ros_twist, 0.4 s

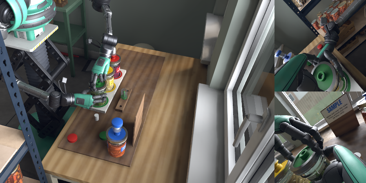R 418 -161 85, 25 92 -30, 97 -26 0, 74, tips 16 3 125, 24 92 126, 6 92 126, -10 42 56, -22 42 51. L 421 -154 149, 1 0 -100, 10 100 0, 83, tips 16 2 125, 24 -96 125, 6 -96 125, -10 -43 56, -22 -42 51. Base. Camera 806 -1078 963, -14 74 -65, 97 25 7

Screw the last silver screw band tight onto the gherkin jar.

right_twist: {linear: {x: 0.000, y: 0.000, z: 0.000}, angular: {x: 0.00, y: 0.00, z: 0.00}}
right_gripper: {position: 0.059}
right_thumb: {thumb_x: 0.000, thumb_y: 0.000, thumb_z: 0.000}
right_index: {index_x: 0.000, index_y: 0.000, index_z: 0.000}
right_middle: {middle_x: 0.000, middle_y: 0.000, middle_z: 0.000}
right_ring: {ring_x: 0.000, ring_y: 0.000, ring_z: 0.000}
right_little: {little_x: 0.000, little_y: 0.000, little_z: 0.000}
left_twist: {linear: {x: -0.001, y: 0.001, z: 0.001}, angular: {x: -0.01, y: 0.02, z: -1.27}}
left_gripper: {position: 0.068}
left_thumb: {thumb_x: -0.005, thumb_y: 0.003, thumb_z: 0.002}
left_index: {index_x: 0.001, index_y: 0.003, index_z: 0.000}
left_middle: {middle_x: 0.000, middle_y: 0.000, middle_z: 0.000}
left_ring: {ring_x: 0.000, ring_y: 0.000, ring_z: 0.000}
left_little: {little_x: 0.000, little_y: 0.000, little_z: 0.000}
cmd_vel: {linear: {x: 0.000, y: 0.000}, angular: {z: 0.000}}
